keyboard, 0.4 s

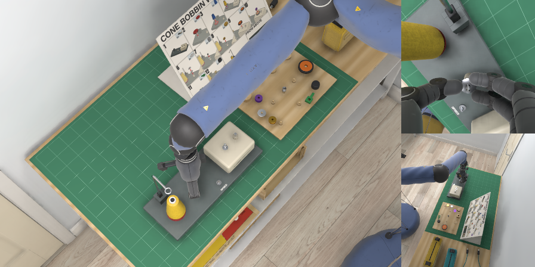R -110 1461 537, 1 100 -5, -17 5 99, 11, tips 0 -20 159, 15 11 160, -15 16 160. Base. Camera 2366, -5 90 43, 100 6 0

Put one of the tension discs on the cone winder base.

> f10 x11
